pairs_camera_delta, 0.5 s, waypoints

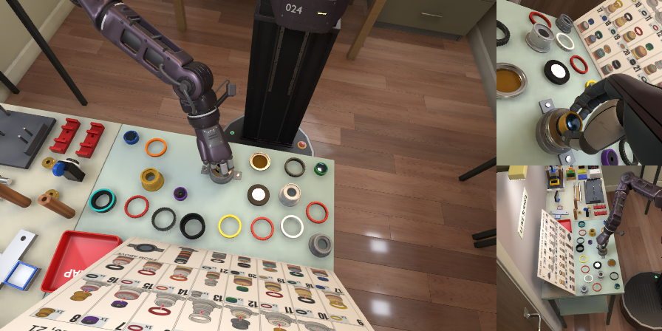R -63 -6 635, -7 45 89, 44 82 -38, 23, tips 13 21 104, 20 56 105, 5 56 105, -8 36 47, -18 35 43. Base. Camera 621, 8 -45 -89

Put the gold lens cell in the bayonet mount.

position x=-1 y=+4 z=+6 grip=-14 thumb thumb_x=+1 thumb_y=+15 thumb_z=-4 index index_x=-1 index_y=-7 index_z=-2 middle middle_x=+1 middle_y=-7 middle_z=-3 ring ring_x=+0 ring_y=+0 ring_z=+0 little little_x=+1 little_y=-1 little_z=+1 | base forward=+0 left=+0 turn_left=+0.0
